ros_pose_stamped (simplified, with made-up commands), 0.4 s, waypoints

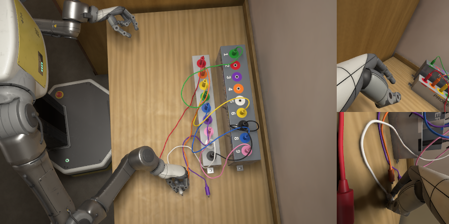R 488 -477 14, 4 -70 -71, 100 5 0, 0, tips 17 39 134, 17 64 136, 7 47 76, -11 44 68. L 415 155 161, 54 -67 -51, -78 -63 0, 12, tips 15 -30 134, 17 -71 135, 7 -47 80, -11 -44 71. Base. Camera 443 -519 1460, 4 24 -97, 98 -18 -1
right_pose: {position: {x: 0.4880, y: -0.4770, z: 0.0142}, orientation: {x: 0.636, y: 0.671, z: -0.262, w: 0.278}}
right_gripper: {position: 0.0002}
right_thumb: {thumb_x: 0.0167, thumb_y: 0.0391, thumb_z: 0.1341}
right_index: {index_x: 0.0168, index_y: 0.0640, index_z: 0.1358}
right_middle: {middle_x: 0.0072, middle_y: 0.0471, middle_z: 0.0764}
right_ring: {ring_x: -0.0110, ring_y: 0.0436, ring_z: 0.0678}
left_pose: {position: {x: 0.4147, y: 0.1551, z: 0.1606}, orientation: {x: 0.784, y: -0.372, z: 0.449, w: 0.214}}
left_gripper: {position: 0.0125}
left_thumb: {thumb_x: 0.0152, thumb_y: -0.0305, thumb_z: 0.1343}
left_index: {index_x: 0.0166, index_y: -0.0709, index_z: 0.1353}
left_middle: {middle_x: 0.0071, middle_y: -0.0473, middle_z: 0.0798}
left_ring: {ring_x: -0.0110, ring_y: -0.0436, ring_z: 0.0715}
base: {forward: 0.0000, left: 0.0000, turn_left: 0.000}

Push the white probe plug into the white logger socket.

right_pose: {position: {x: 0.4880, y: -0.4771, z: 0.0313}, orientation: {x: 0.636, y: 0.671, z: -0.261, w: 0.277}}
right_gripper: {position: 0.0000}
right_thumb: {thumb_x: 0.0192, thumb_y: 0.0664, thumb_z: 0.1226}
right_index: {index_x: 0.0220, index_y: 0.0351, index_z: 0.1224}
right_middle: {middle_x: 0.0072, middle_y: 0.0472, middle_z: 0.0725}
right_ring: {ring_x: -0.0110, ring_y: 0.0446, ring_z: 0.0627}
left_pose: {position: {x: 0.4153, y: 0.1546, z: 0.1604}, orientation: {x: 0.784, y: -0.372, z: 0.449, w: 0.214}}
left_gripper: {position: 0.0122}
left_thumb: {thumb_x: 0.0150, thumb_y: -0.0311, thumb_z: 0.1342}
left_index: {index_x: 0.0166, index_y: -0.0706, index_z: 0.1353}
left_middle: {middle_x: 0.0070, middle_y: -0.0473, middle_z: 0.0794}
left_ring: {ring_x: -0.0111, ring_y: -0.0438, ring_z: 0.0718}
